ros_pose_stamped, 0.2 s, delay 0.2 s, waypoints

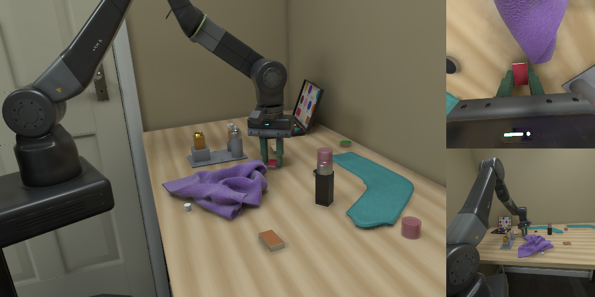R 542 -311 17, 1 0 -100, -52 85 0, 27. Base. Camera -64 -1005 391, 52 79 -34, 82 -57 -8
pose: {position: {x: 0.5415, y: -0.3109, z: 0.0167}, orientation: {x: -0.271, y: 0.962, z: 0.000, w: 0.004}}
gripper: {position: 0.0273}
base: {forward: 0.0000, left: 0.0000, turn_left: 0.000}

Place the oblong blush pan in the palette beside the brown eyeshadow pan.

pose: {position: {x: 0.5473, y: -0.3027, z: 0.0367}, orientation: {x: -0.271, y: 0.962, z: 0.001, w: 0.000}}
gripper: {position: 0.0223}
base: {forward: 0.0003, left: 0.0007, turn_left: 0.000}
